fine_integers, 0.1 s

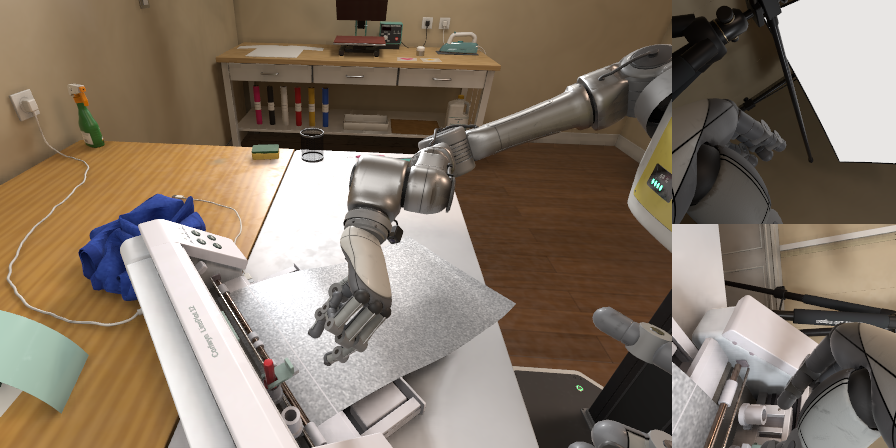R 659 225 159, 59 39 -71, -46 88 10, 18, tips 15 27 134, 16 75 135, 7 47 80, -11 43 71. L 482 411 380, 82 -55 16, -53 -84 -15, 104, tips 9 10 133, 25 -112 135, 7 -113 135, -11 -113 131. Camera 627 546 556, 6 -83 -55, -100 -8 1
65901,22469,15909,-5215,23239,3496,1763,1465,2689,13430,1629,7453,13545,716,4690,7965,-1088,4332,7138,48208,41084,38032,17170,-6645,21213,10370,877,986,13311,2492,-11248,13484,651,-11252,13532,-1137,-11319,13130

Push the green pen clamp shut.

64062,20346,20307,-5244,23264,3512,3202,1265,1589,13430,1629,8553,13545,706,4707,7951,-1085,4309,7124,48169,41031,38042,17175,-6658,21227,10370,878,986,13311,2493,-11249,13484,651,-11251,13532,-1137,-11319,13130
